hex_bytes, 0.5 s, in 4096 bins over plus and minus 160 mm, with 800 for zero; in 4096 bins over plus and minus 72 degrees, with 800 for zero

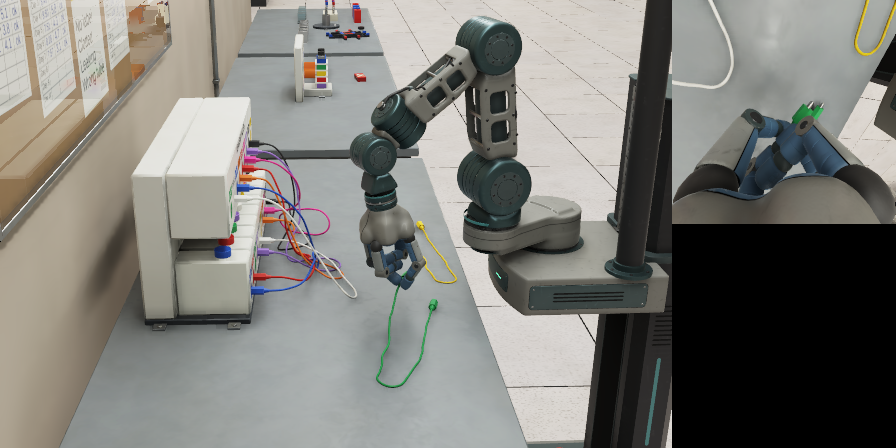R 111 729 1540, 18 98 1, 84 -15 -53, 0, tips 0 3 147, -23 0 93, 0 19 155, 16 0 122. Base. Camera 789, 0 37 93, 100 1 0

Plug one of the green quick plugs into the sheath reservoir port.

8DC7617318597A0BC3FFF800800800800800800800800800800800800800800800
